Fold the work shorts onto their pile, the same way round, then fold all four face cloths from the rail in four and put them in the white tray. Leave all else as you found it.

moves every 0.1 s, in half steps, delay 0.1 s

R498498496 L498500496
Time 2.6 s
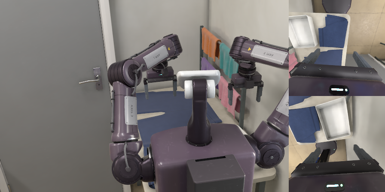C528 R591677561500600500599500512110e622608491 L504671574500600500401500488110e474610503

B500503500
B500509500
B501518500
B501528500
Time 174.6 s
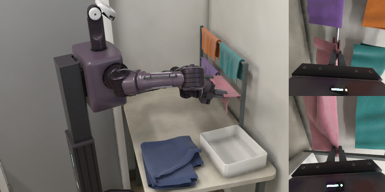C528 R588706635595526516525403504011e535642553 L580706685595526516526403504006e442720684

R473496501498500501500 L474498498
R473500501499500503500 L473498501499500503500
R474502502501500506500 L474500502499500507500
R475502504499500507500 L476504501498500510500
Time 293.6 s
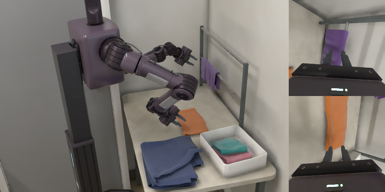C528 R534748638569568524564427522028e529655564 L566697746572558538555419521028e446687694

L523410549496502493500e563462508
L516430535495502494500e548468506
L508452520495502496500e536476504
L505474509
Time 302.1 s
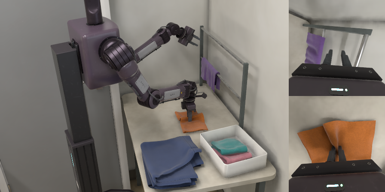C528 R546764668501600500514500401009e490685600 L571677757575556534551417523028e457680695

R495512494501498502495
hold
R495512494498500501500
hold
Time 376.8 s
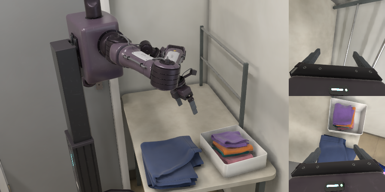C528 R535696586530595504548489413110e507616512 L530693707574564519562423516109e406688675

done
